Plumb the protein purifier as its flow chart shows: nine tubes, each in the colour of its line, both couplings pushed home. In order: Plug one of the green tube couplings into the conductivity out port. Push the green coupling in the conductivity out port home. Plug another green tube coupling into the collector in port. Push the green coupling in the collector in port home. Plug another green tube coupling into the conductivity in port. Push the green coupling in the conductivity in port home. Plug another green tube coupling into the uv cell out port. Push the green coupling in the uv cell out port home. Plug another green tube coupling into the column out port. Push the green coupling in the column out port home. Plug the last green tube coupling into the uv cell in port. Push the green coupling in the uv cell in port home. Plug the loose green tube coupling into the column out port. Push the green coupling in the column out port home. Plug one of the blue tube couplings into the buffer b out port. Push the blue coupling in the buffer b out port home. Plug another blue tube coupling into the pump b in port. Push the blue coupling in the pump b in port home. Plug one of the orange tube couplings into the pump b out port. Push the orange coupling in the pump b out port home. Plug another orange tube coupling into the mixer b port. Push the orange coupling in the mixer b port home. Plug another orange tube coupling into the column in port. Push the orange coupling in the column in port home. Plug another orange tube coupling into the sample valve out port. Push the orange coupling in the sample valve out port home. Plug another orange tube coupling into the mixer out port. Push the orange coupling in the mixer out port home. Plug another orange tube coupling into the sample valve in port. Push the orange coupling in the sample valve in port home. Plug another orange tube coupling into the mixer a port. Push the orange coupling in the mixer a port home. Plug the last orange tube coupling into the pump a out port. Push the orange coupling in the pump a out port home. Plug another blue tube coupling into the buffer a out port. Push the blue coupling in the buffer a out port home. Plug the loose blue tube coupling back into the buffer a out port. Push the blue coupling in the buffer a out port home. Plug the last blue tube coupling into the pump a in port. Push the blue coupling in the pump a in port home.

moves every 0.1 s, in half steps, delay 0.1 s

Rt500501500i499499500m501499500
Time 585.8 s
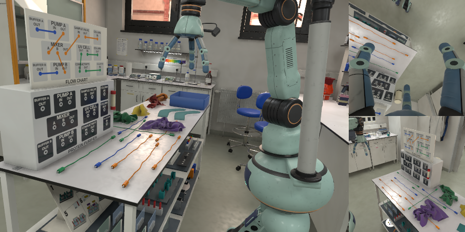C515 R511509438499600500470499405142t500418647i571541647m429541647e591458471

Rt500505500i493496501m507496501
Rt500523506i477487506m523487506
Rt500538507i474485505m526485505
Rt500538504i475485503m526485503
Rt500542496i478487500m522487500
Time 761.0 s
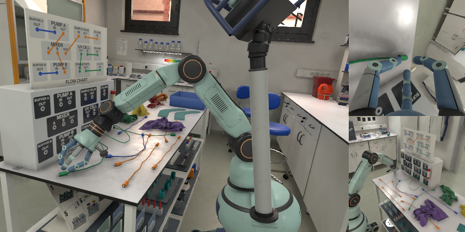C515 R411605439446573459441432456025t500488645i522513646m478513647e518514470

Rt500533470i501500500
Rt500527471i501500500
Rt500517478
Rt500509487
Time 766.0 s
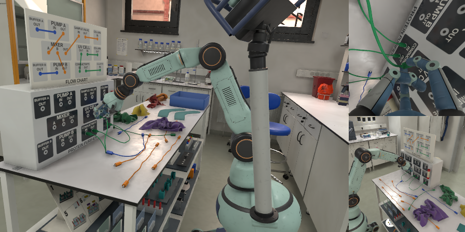C515 R418577510436575518428433521019t500529602i511500642m487499643e539501479

R476502510
hold
hold
hold
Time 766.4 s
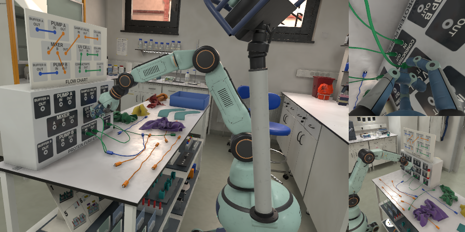C515 R414578512436575519428433521019t500529602i511500642m487499643e534504480

hold
hold
hold
R499500499501496504500
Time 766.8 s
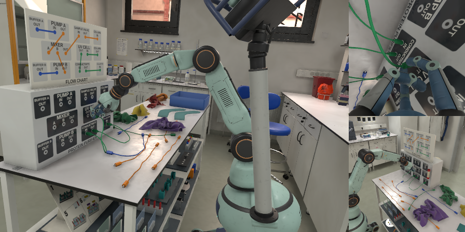C515 R414577512436574519429433521019t500529602i511500642m487499643e534504480

R499500499501492507500
R500500500501490510500
R501498501503490509500
R501500501501494504500
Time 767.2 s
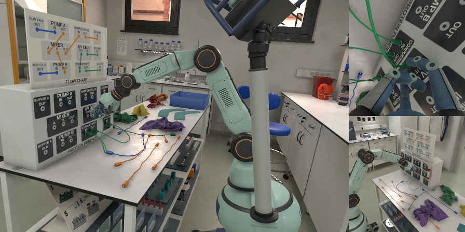C515 R413577512431570516431429516019t500529602i511500642m487499643e535503481

R499500501
R484500504
R470500507
R469500508
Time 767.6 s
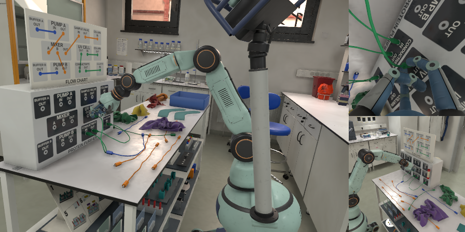C515 R410577513430570515432428515019t500529602i511500642m487498642e533505481

R476496507
R483498506
R486500506
R490502504
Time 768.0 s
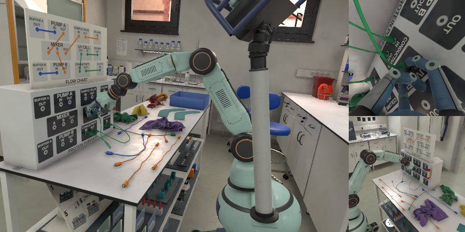C515 R408576514430570515432429515020t500529602i511497641m488492639e531506482

R494502503
R500502500
R507504499
R507502499
